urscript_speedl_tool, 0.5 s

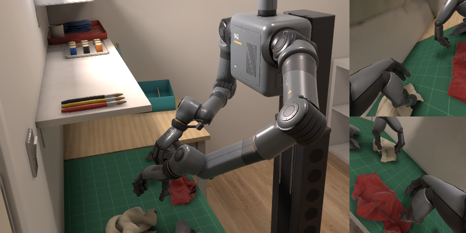R -60 721 1305, 2 100 2, -90 3 -44, 47, tips 16 15 123, 26 79 125, 6 79 125, -15 79 121. L -113 711 1093, -20 97 13, 86 23 -46, 51, tips 16 -13 123, 27 -81 124, 6 -81 124, -16 -81 121. Base. Camera 1581, -2 38 93, 100 6 0

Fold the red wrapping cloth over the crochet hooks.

speedl(in_tool([-0.043, -0.006, 0.008, 0.00, -0.01, -0.19]), a=5) # right
rq_move(105) # right
set_thumb([0.001, -0.010, 0.000]) # right
set_index([0.001, 0.010, 0.000]) # right
set_middle([0.000, 0.011, 0.000]) # right
set_ring([-0.001, 0.011, 0.001]) # right
speedl(in_tool([0.118, 0.037, 0.010, -0.24, -0.06, -0.43]), a=5) # left
rq_move(93) # left
set_thumb([0.002, 0.011, 0.000]) # left
set_index([0.001, -0.010, 0.001]) # left
set_middle([0.000, -0.010, 0.000]) # left
set_ring([0.000, -0.009, 0.000]) # left
set_base([0.000, 0.000, 0.000])
